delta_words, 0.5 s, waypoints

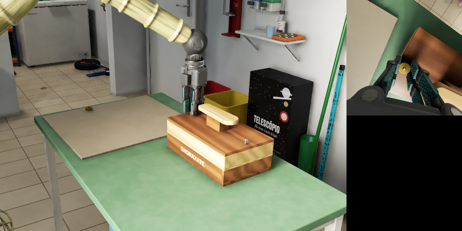R 69 501 1319, -1 100 -1, 70 0 -71, 25. Camera 633, 0 37 93, 100 0 0

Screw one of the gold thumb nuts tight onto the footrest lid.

R up 1 cw 2 open 15
